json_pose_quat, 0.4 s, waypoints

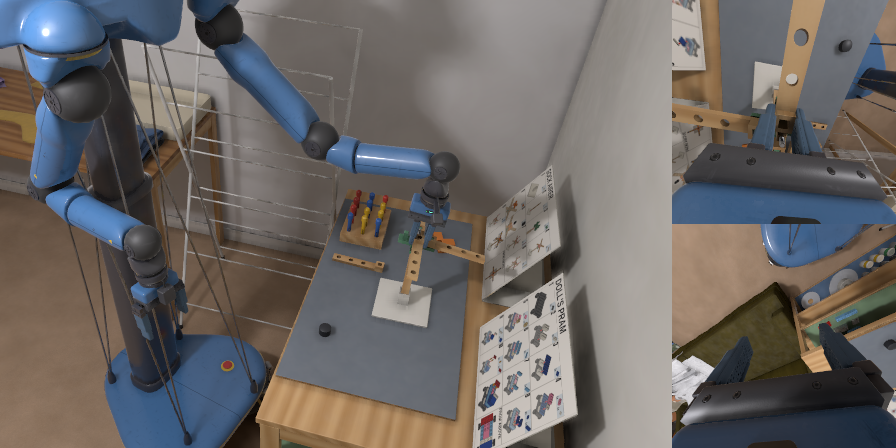R 225 -236 973, 14 -2 -99, 14 99 0, 94. L 656 253 1062, -8 -9 -99, -96 -25 10, 25. Base. Camera 927 -877 2004, -32 71 -63, 88 46 7
{"right": {"position": [0.225, -0.236, 0.973], "rotation": [0.069, 0.071, 0.995, -0.006], "gripper": 0.094}, "left": {"position": [0.656, 0.253, 1.062], "rotation": [0.059, 0.790, -0.611, -0.005], "gripper": 0.025}, "base": [0.000, 0.000, 0.000]}

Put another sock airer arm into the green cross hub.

{"left": {"position": [0.656, 0.251, 1.052], "rotation": [0.058, 0.789, -0.612, -0.005], "gripper": 0.000}}
